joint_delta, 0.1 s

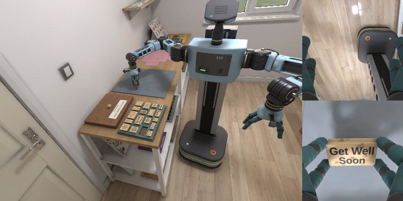R joints 92 143 -99 113 -95 84 -59, 119 -598 69, 0 0 -100, -87 -49 0, 65, tips 18 -42 131, 19 39 131, -19 39 131, -19 -42 131. L joints 98 68 -88 112 97 -98 135, 431 286 181, 0 0 -100, 0 -100 0, 112, tips 19 66 131, 19 -66 131, -19 -66 131, -19 66 131. Torso joints 668. Base. Camera 1023 110 777, -65 -42 -64, -45 88 -12

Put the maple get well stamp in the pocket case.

R495449528560511526634485t500510500i500485499m500485499r500516499 L504498503497504494500500 T496 B500500500
